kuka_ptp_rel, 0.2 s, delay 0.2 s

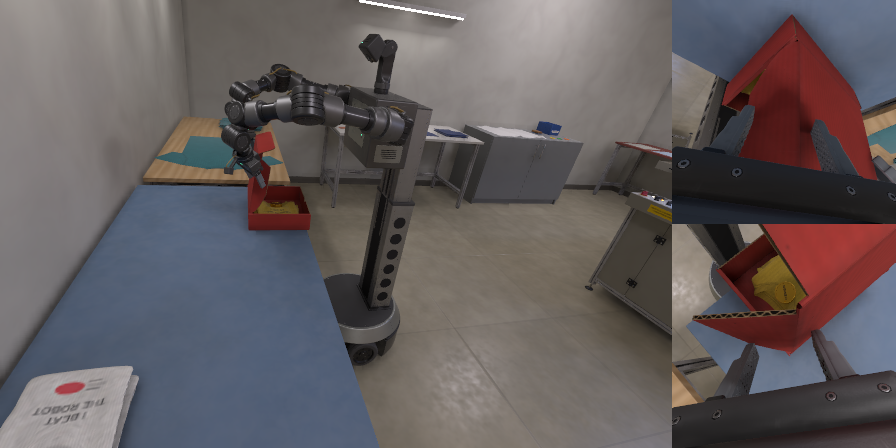R joints 103 17 -121 69 -64 51 -6, 563 -149 227, -36 35 -86, 49 86 14, 63. L joints 104 22 -122 73 -59 51 -2, 563 168 228, -34 -40 -85, 55 -82 16, 67. Torso joints 789. Base. Camera 622 1415 714, -27 -84 -46, -96 24 12

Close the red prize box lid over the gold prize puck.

R: PTP_REL {A1 -0.95, A2 0.53, A3 0.90, A4 -1.07, A5 -0.98, A6 1.32, A7 2.24}
R: GRIP(58.6)
L: PTP_REL {A1 -0.78, A2 -0.01, A3 0.48, A4 -1.33, A5 -0.99, A6 1.92, A7 1.74}
L: GRIP(63.0)
